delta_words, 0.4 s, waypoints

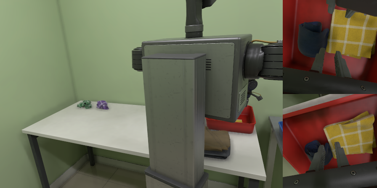R 606 545 1200, -9 97 23, -42 17 -89, 24. L 520 545 1240, 24 97 7, -42 17 -89, 24. Base. Camera 636, -2 30 95, 100 8 0

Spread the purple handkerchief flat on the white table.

R up 96 away 1 L up 96 B500500500
